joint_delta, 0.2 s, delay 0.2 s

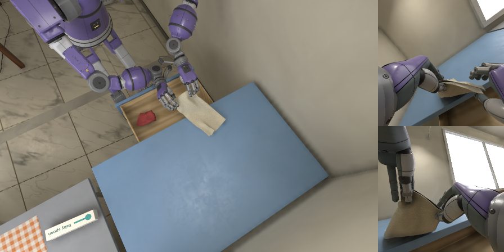R joints 67 2 -85 71 -56 -95 144, 586 34 854, 94 6 -34, 29 -68 67, 16, tips 15 32 124, 21 63 125, 4 63 125, -13 63 121. L joints 119 45 -119 110 0 -47 104, 609 107 903, 46 -12 -88, -85 23 -48, 0, tips 15 -38 126, 22 -52 126, 4 -49 126, -13 -47 122. Torso joints 408. Base. Camera 966 -260 1785, -26 26 -93, 69 72 1

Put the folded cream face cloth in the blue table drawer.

R498492499489498501504488t500507500i500494500m500493500r500492500 Lt501485495i499508497m501505497r500500500 B500500500
